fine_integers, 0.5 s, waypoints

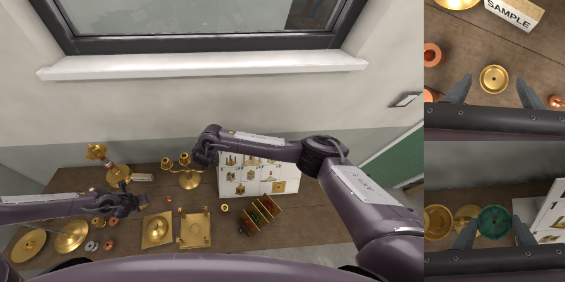R 517 44 1000, 46 4 -89, 10 -99 0, 57. L 373 361 852, 37 17 -91, 42 -91 0, 74. Base. Camera 133 5 1605, 64 1 -77, 2 -100 0
51737,4393,100002,-30280,-1553,-7435,5682,37335,36115,85230,-29165,-6356,-6209,7435,0,0,0

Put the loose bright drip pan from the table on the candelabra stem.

51752,4403,100009,-30266,-1547,-7444,4400,37511,36200,81816,-29159,-6356,-6220,7435,-2,-2,1
